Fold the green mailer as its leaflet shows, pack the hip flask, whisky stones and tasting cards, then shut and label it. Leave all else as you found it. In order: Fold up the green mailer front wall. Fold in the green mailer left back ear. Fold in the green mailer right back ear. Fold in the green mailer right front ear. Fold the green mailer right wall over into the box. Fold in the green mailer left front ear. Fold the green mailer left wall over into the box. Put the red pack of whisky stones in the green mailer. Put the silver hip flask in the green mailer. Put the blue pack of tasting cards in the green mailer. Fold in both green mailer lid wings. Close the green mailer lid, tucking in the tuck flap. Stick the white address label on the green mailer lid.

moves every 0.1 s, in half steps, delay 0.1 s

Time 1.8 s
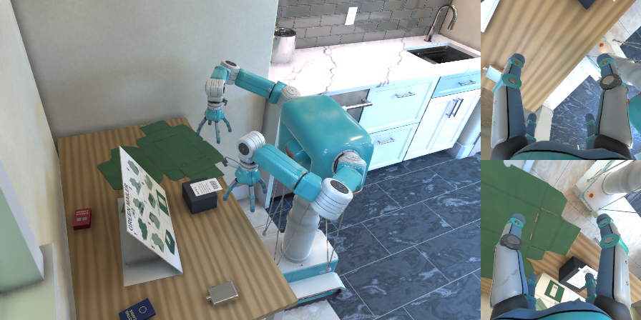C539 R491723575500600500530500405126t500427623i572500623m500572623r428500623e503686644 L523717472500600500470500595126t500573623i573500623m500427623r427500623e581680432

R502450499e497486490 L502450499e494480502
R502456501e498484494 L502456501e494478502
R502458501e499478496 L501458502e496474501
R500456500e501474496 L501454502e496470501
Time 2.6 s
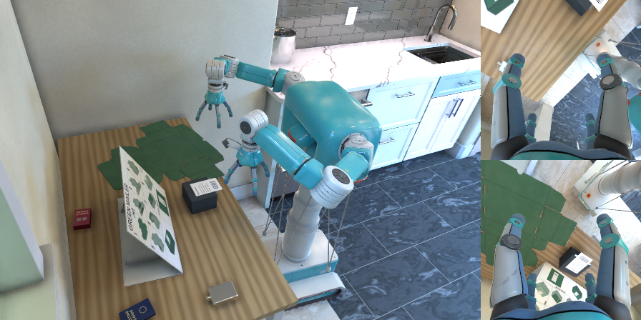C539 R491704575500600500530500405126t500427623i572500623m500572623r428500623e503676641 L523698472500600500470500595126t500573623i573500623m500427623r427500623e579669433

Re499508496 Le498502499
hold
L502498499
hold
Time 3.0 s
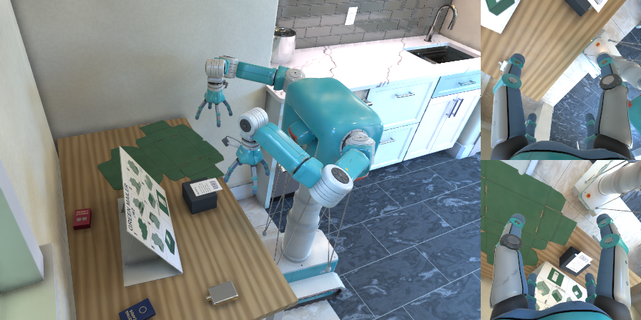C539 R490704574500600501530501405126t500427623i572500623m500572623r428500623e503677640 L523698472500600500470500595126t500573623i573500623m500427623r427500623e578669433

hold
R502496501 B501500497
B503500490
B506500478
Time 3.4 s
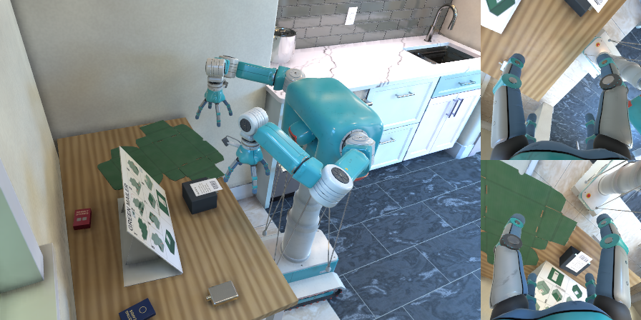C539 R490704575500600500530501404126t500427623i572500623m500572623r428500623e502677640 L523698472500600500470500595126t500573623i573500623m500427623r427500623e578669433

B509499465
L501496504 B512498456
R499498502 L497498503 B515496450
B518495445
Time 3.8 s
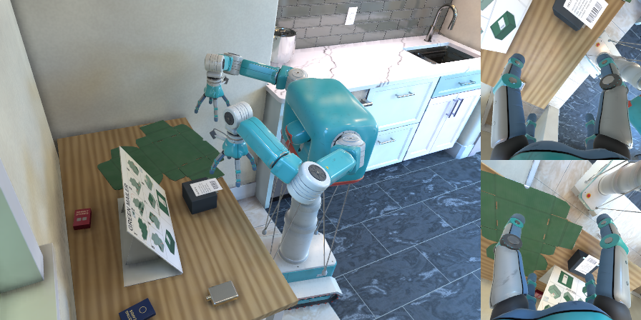C539 R488704589500600501516501401126t500427623i572500623m500572623r428500623e509677652 L506698483500600500483500599126t500573623i573500623m500427623r427500623e555669436

B520493441
R501498502 B521490442
B522488444
B523485445
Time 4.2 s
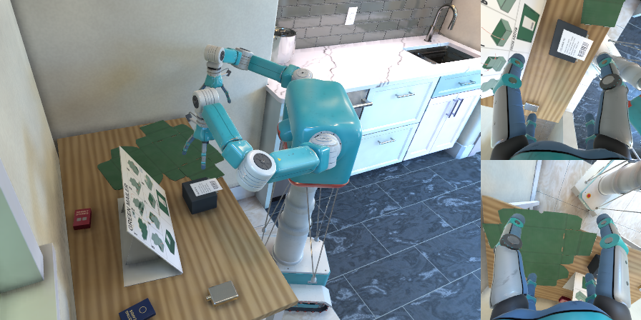C539 R488704613500600500493500400126t500427623i572500623m500572623r428500623e524677669 L481698506500600500507500600126t500573623i573500623m500427623r427500623e517669448

B525483444
L501498502 B526481445
B526479445
B525477448
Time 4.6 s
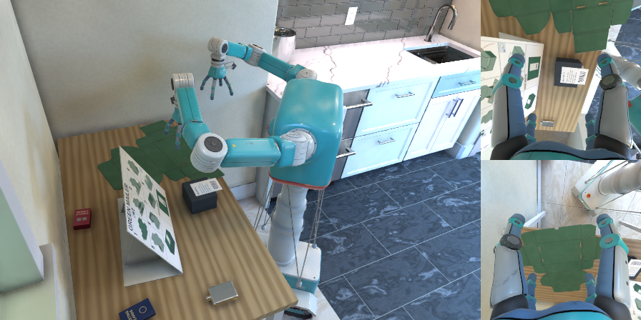C539 R492704633500600501473501404126t500427623i572500623m500572623r428500623e535677680 L463698529500600500527500596126t500573623i573500623m500427623r427500623e491669463

B523474455
B521472462
B518470470
B515469479
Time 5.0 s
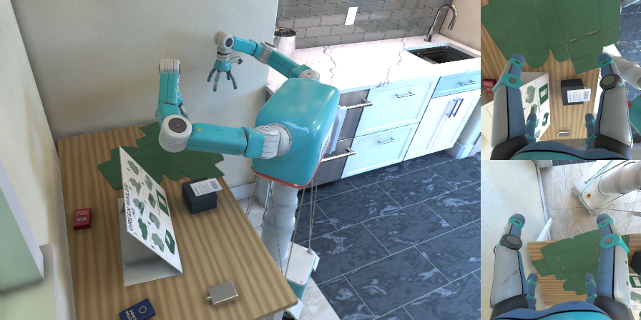C539 R498704653500600500453500412126t500427623i572500623m500572623r428500623e553677691 L448698558500600500546500589126t500573623i573500623m500427623r427500623e459669491

B511467489
R501496498 L503496497 B508465499
B504464510
L503496495
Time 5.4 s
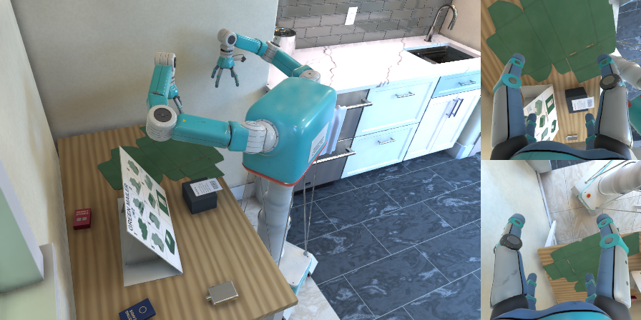C539 R499704659500600500448500415126t500427623i572500623m500572623r428500623e556677693 L444698567500600500551500586126t500573623i573500623m500427623r427500623e451669499

L502496493
hold
hold
hold
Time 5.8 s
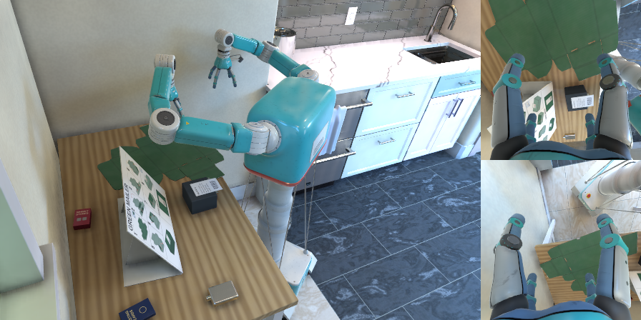C539 R497704657500600500451500413126t500427623i572500623m500572623r428500623e553677693 L444698563500600500549500587126t500573623i573500623m500427623r427500623e453669496

hold
hold
hold
hold
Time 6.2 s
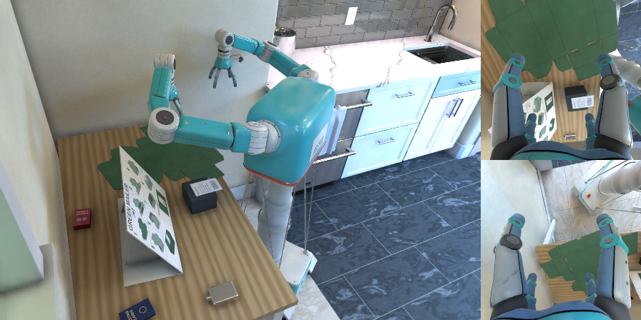C539 R497704658500600500450500413126t500427623i572500623m500572623r428500623e554677693 L444698564500600500549500587126t500573623i573500623m500427623r427500623e453669496

hold
R499498498 B500500500
R497502488501496502500
R487508470504490505500e486492489
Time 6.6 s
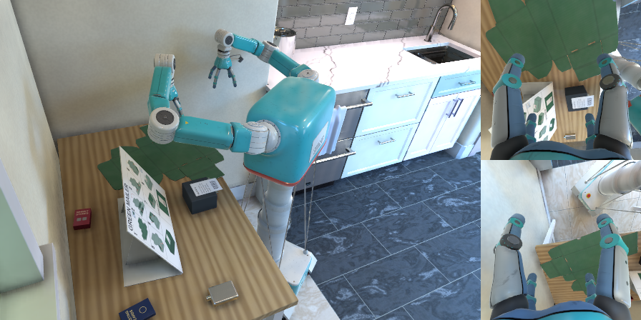C539 R497704657500600500450500413126t500427623i572500623m500572623r428500623e553677693 L444698564500600500549500587126t500573623i573500623m500427623r427500623e452669496

R481516449505484509500e478482481
R474524433507478510500e475478478
R470536417508472512500e466472468
R471546406508464514500e462468461
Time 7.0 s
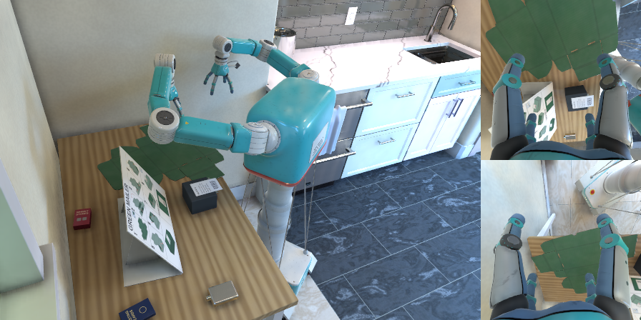C539 R491710643492600505465502406126t500427623i572500623m500572623r428500623e547672688 L444698564500600500549500587126t500573623i573500623m500427623r427500623e452669497

R479554400508460514500e462466457
R489562399510456514500e460462449
R500568406510454512500e463460446
R511572416509454508500e467460445
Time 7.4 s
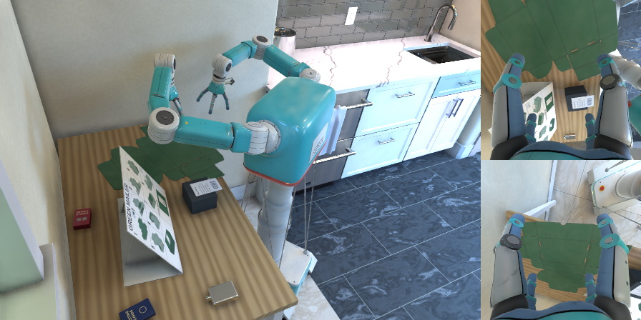C539 R487724623481598508497507400126t500427623i572500623m500572623r428500623e539664677 L444698564500600500550500587126t500573623i573500623m500427623r427500623e452669497

R521574429508454506500e471462444
R529570448509458504500e478460446
R534566465508462500500e482462447
R533556478508466498500e486466452
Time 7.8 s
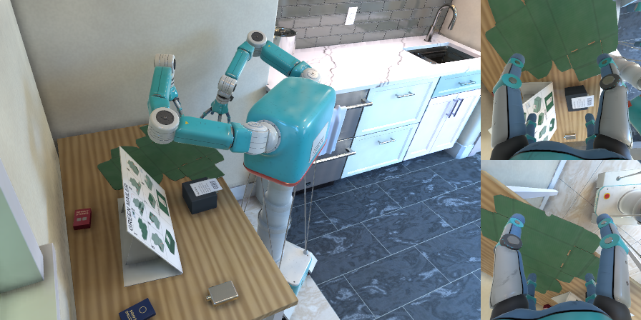C539 R491738611476597508525514404126t500427623i572500623m500572623r428500623e535658668 L444698564500600500550500587126t500573623i573500623m500427623r427500623e452669497

R530546489506472498500e491472461
R526534497505480496500e493480469
R521522500503486497500e496486478
R511508501e499492490
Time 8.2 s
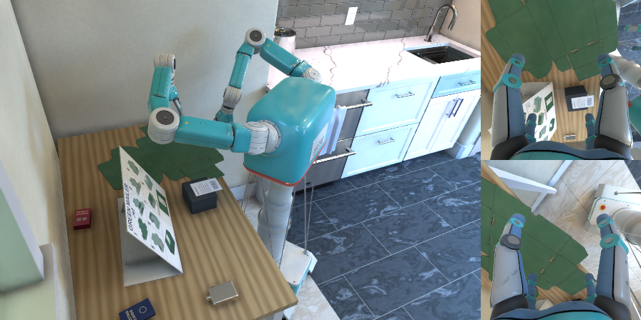C539 R497748609477597507543517412126t500427623i572500623m500572623r428500623e532651658 L444698564500600500550500587126t500573623i573500623m500427623r427500623e452669497

R504502501500498500500
hold
hold
hold
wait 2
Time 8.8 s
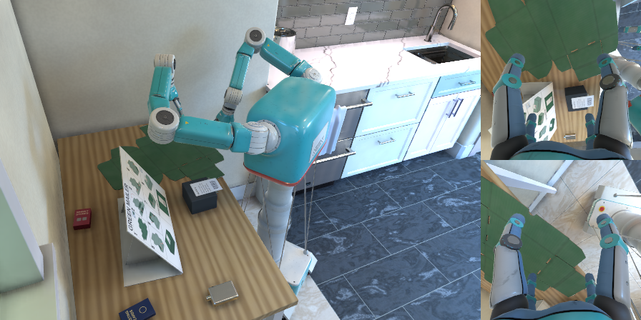C539 R498748610477597507544517412126t500427623i572500623m500572623r428500623e532651657 L444698564500600500550500587126t500573623i573500623m500427623r427500623e452669497

R503494497
hold
R502496499
hold
hold
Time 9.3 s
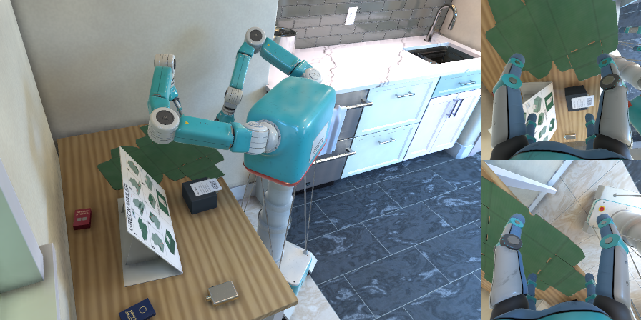C539 R498748609477597507544517412126t500427623i572500623m500572623r428500623e532651657 L444698564500600500550500587126t500573623i573500623m500427623r427500623e452669497

hold
L504498501
L510500505503500497500
L516502512506502492500e501496502
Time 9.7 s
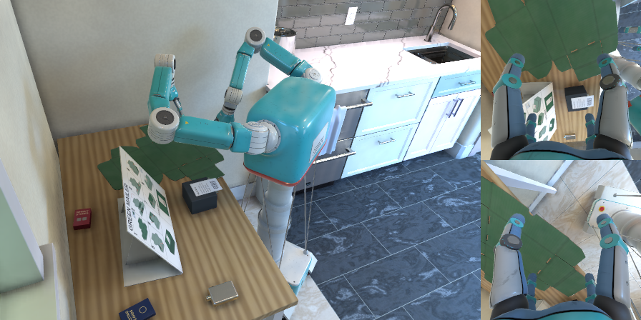C539 R498748609477597507544517412126t500427623i572500623m500572623r428500623e532651658 L445698565500600501549499587126t500573623i573500623m500427623r427500623e452669497

L520504519507502488500e502492499
L526506524510500485500e502492499
L534508530513500482500e501496502
L539506534515498479500e502492499
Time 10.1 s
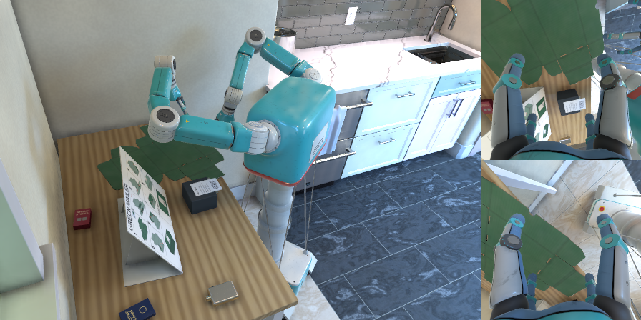C539 R498748609477597507544517412126t500427623i572500623m500572623r428500623e532651658 L449700569510599507550489586126t500573623i573500623m500427623r427500623e453668497

L545504539517496474500e502488501
L550502544518492470500e502488501
L551498548520488467500e503486503
L551494552522484462500e504484501
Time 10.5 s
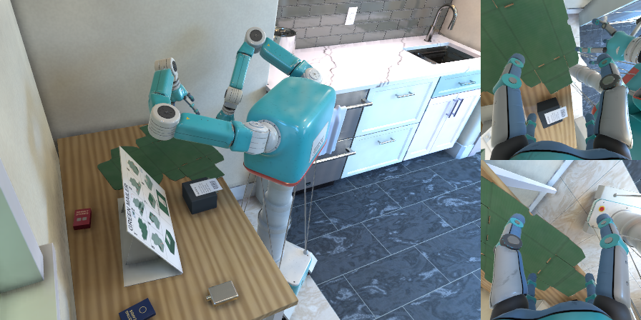C539 R498748609477597507544517412126t500427623i572500623m500572623r428500623e532651658 L461701580531593522540466585126t500573623i573500623m500427623r427500623e453665498

L547488555524478460500e504486499
L540482557523472458500e504486499
L532478559523466456500e504482501
L516474562520458455500e506482498
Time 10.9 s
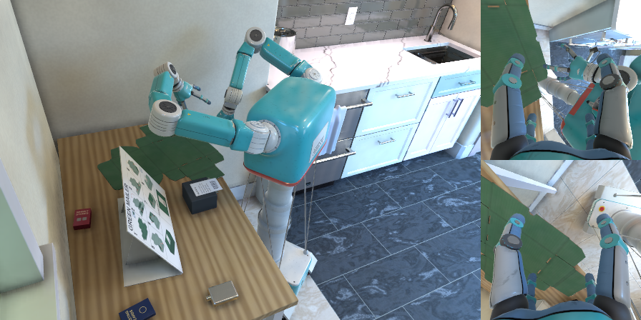C539 R498748609477597507544517412126t500427623i572500623m500572623r428500623e532651658 L469698591549577541514446583126t500573623i573500623m500427623r427500623e454662498

L498472565520448453500e506480500
L475472564518440453500e508480498
L450474558516434456500e508480498
L425482551512428457500e507482496
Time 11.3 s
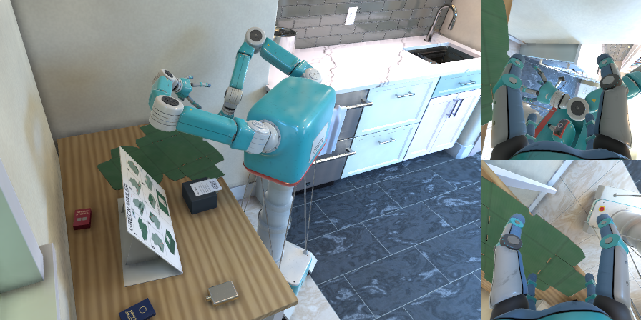C539 R498748609477597507544517412126t500427623i572500623m500572623r428500623e532651658 L465692607546548574456440567126t500573623i573500623m500427623r427500623e456657498

L407494539509422458500e507482496
L395506526507418458500e506484498
L396518514502418458500e504488501
L411532503498422457500e503492503
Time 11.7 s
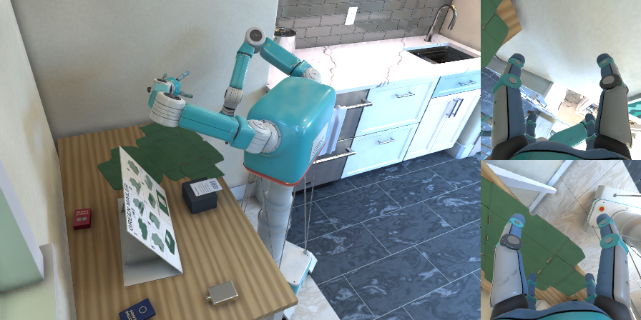C539 R498748609477597507544517412126t500427623i572500623m500572623r428500623e532651657 L442693614509535593412459524126t500573623i573500623m500427623r427500623e457654498

L436546496494430458500
L457562489488438458500
L474574483481444458500e495506520
L490586474475446457500e495508518
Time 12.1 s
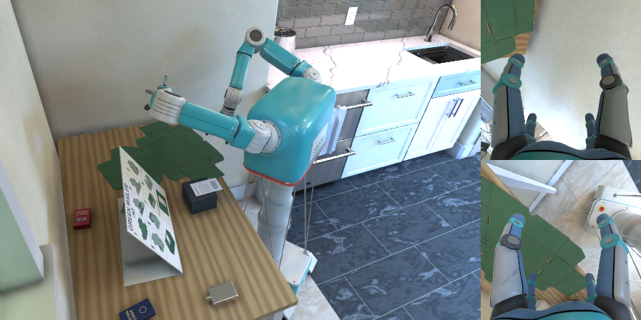C539 R498748609477597507544517412126t500427623i572500623m500572623r428500623e532651657 L431704613481542589402487485126t500573623i573500623m500427623r427500623e457653500

L505594461469450457500e495510518
L517596449465452458500e495508518
L526592440463454459500e497506518
L532578439464458461500e498504521
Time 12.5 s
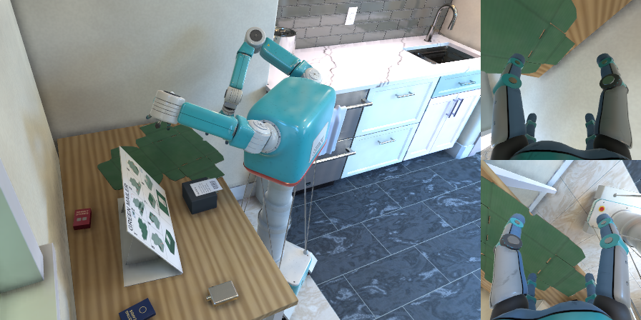C539 R498748609477597507544517412126t500427623i572500623m500572623r428500623e532651658 L433727602470572562416510447126t500573623i573500623m500427623r427500623e455656505

L534564438464458461500e499500519
L533546442467458464500e502494520
L531534447469456465500e504490520
L528520452472458469500e504490520
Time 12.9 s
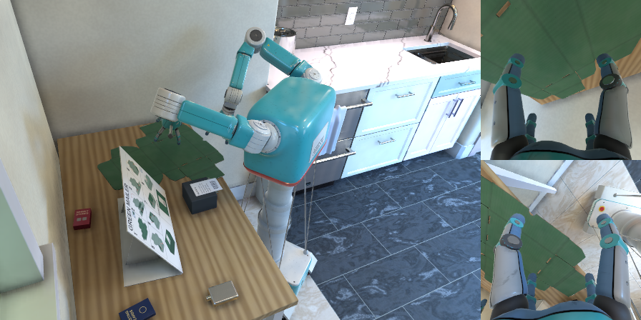C539 R498748609477597507544517412126t500427623i572500623m500572623r428500623e532651657 L439739590476590537437514424126t500573623i573500623m500427623r427500623e456655507

L527512457475458472500e505488517
L527504463479462477500e504490515
L526500467481466478500e504492513
L524498474484470482500e504490513
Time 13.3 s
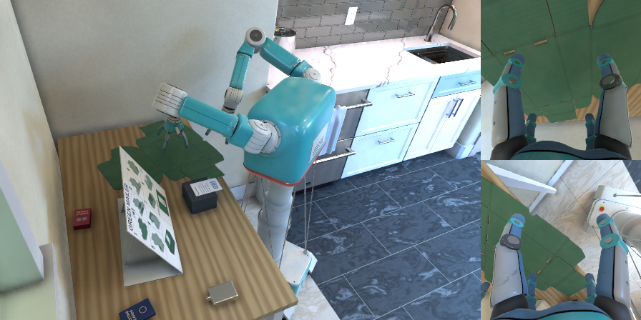C539 R498748609477597507544517412126t500427623i572500623m500572623r428500623e532651657 L445742580489599513468509406126t500573623i573500623m500427623r427500623e457652511

L521496479485474486500e504492515
L520494482486478487500e505492511
L516494485489484491500e504494507
L514494490494488493500e502496506
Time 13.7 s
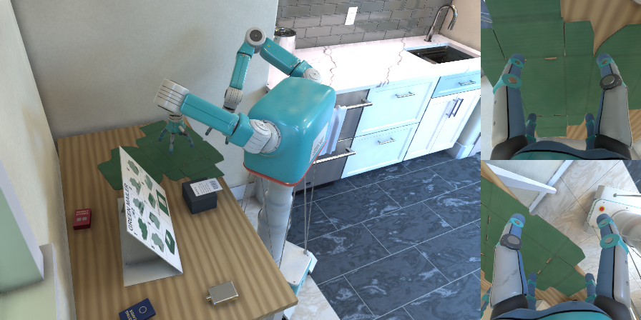C539 R498748609477597507544517412126t500427623i572500623m500572623r428500623e532651658 L449742576498600502485502401126t500573623i573500623m500427623r427500623e458651514

L508496493496492495500
L505498496
hold
hold
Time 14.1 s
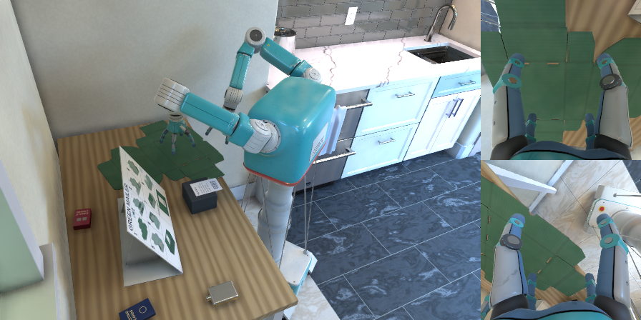C539 R498748609477597507544517412126t500427623i572500623m500572623r428500623e532651657 L450742575500600500489500401126t500573623i573500623m500427623r427500623e458650514

hold
hold
hold
L502494499
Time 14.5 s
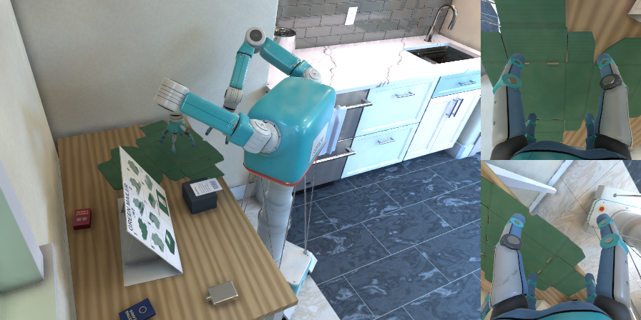C539 R498748609477597507544517412126t500427623i572500623m500572623r428500623e532651657 L450742575500600500489500401126t500573623i573500623m500427623r427500623e458650514

hold
hold
hold
R502522485502500508500t500508500i492500500m500492500r508500500 L501540498
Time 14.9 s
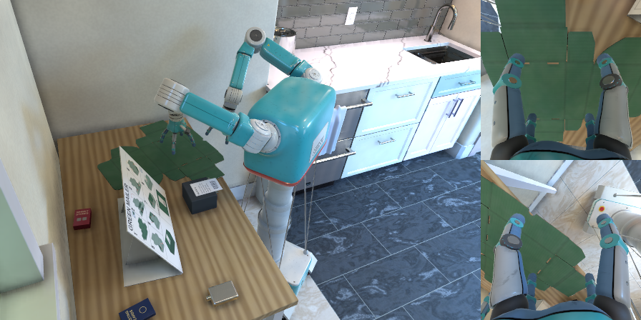C539 R498748609477597507544517412126t500427623i572500623m500572623r428500623e532651657 L451741575500600500488500401126t500573623i573500623m500427623r427500623e458650514

R502548472506500515500t500512500i488500500m500488500r512500500 L501582496
R503562468507500517500t500511500i489500500m500489500r511500500 L500604494e483554536
R502554470505500517500t500509499i490500499m500490499r510500499 L501592496498500501500
R503532482t500506500i490500500m500490500r510500500 L504554499
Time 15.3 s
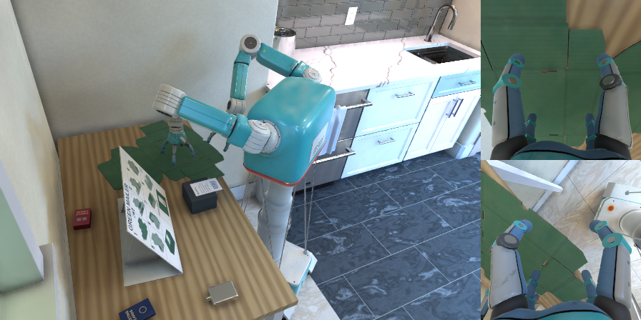C539 R498758604468594511542525413108t500439623i560500624m500560624r440500624e527656650 L450759574500600500488500401126t500573623i573500623m500427623r427500623e455658518

R502510493501500504500t500505500i491500500m500491500r509500500 L504518499
Rt500505500i495500500m500495500r505500500
Rt500506500i497500500m500497500r503500500
Rt500504500i488500499m500488499r512500499
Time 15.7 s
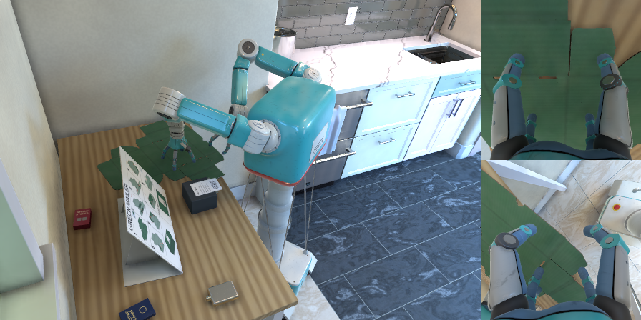C539 R498761603464593512541527413092t500446623i551500623m500551623r449500623e525660647 L451764575500600499488499401126t500573623i573500623m500427623r427500623e454662521

Rt500499500i499500500m500499500r501500500
Rt500501500i495500500m500495500r505500500
Ri504500500m500504500r496500500 L498510507502498499500
L494530516
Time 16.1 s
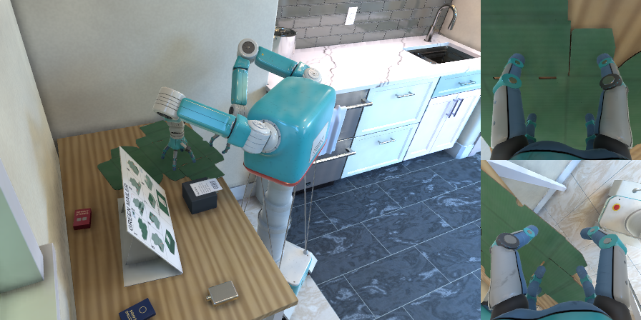C539 R498761603464593511542527413084t500449623i546500623m500546623r454500623e525660647 L450764575500600500489500401126t500573623i573500623m500427623r427500623e454663521

L494538516
L498530509
L496516501500506500500
L493508496500514500500
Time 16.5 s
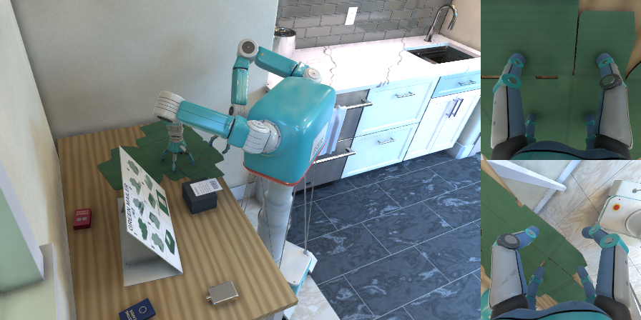C539 R498761603464593512542527413086t500450623i549500623m500549623r451500623e525660647 L449770577500600501489501401126t500573623i573500623m500427623r427500623e453668524

L486508496499520498500
L484508496499524498500
L484508496499526498500i498500501
L487508498499526498500m500502501e499510502
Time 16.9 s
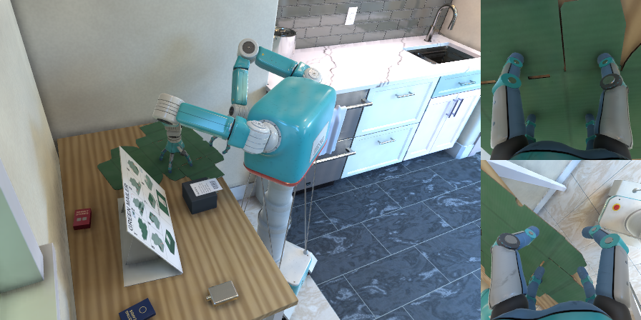C539 R498761603464593512541527413086t500450623i549500623m500549623r451500623e525660647 L447770577499600501475501403126t500574623i574500622m500425622r427500623e453669523

L487508498498524499500i497500501m500503501e499510504
L489508499498524499500t500498501r501500501
L489508499499526496500i496500502m500504502
L491508498499526496500m500505502r502500501
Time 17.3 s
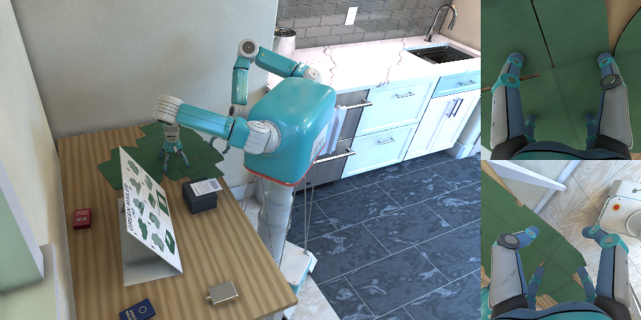C539 R498761603464593511542527413086t500450623i549500623m500549623r451500623e525660647 L444770578499600501460500409126t500573623i574500622m500425622r426500623e453670523

L491508498499524498500i496500502
L492508500499526498500m500505503
L494508502499526498500m500505502
L496508501499526496500i495500501
